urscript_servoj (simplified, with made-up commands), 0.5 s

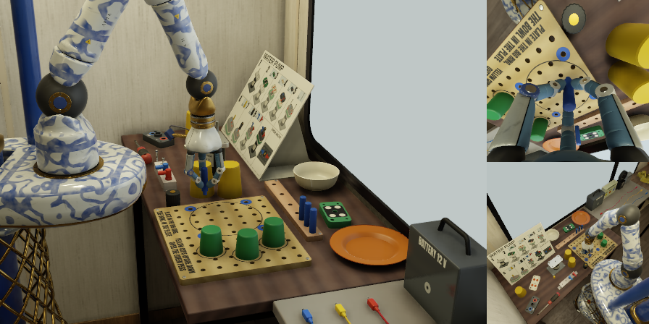R joints -11 24 7 135 -8 21 -17, 366 95 92, 1 0 -100, 74 67 1, 9, tips 0 -12 145, 12 7 146, -11 6 146. Torso joints 539. Base. Camera 520 -1471 799, -3 92 -38, 100 4 0
servoj([-0.2004, 0.4172, 0.1138, 2.3605, -0.1450, 0.3619, -0.2947])
rq_move(238)
set_thumb([0.000, -0.012, 0.145])
set_index([0.012, 0.007, 0.146])
set_middle([-0.011, 0.006, 0.146])
set_torso([0.539])
set_base([0.000, 0.000, 0.0000])

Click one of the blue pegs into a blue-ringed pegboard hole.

servoj([-0.2836, 0.4717, 0.0659, 2.4693, -0.1592, 0.2072, -0.2046])
rq_move(213)
set_thumb([0.000, 0.013, 0.129])
set_index([-0.020, -0.012, 0.119])
set_middle([0.021, -0.012, 0.119])
